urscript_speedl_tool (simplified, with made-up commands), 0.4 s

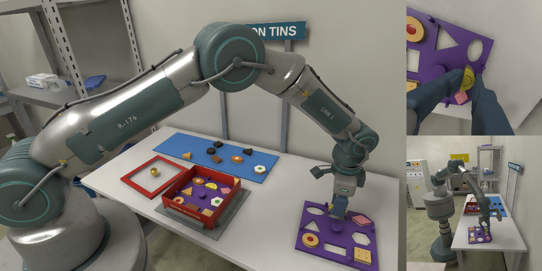R 333 566 542, 6 99 12, 44 -14 89, 23. Base. Camera 611, -5 48 88, 99 11 0

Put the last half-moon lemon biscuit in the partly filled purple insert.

speedl(in_tool([-0.003, 0.001, 0.014, 0.00, 0.00, 0.02]), a=5)
rq_move(201)
set_base([0.000, 0.000, 0.000])
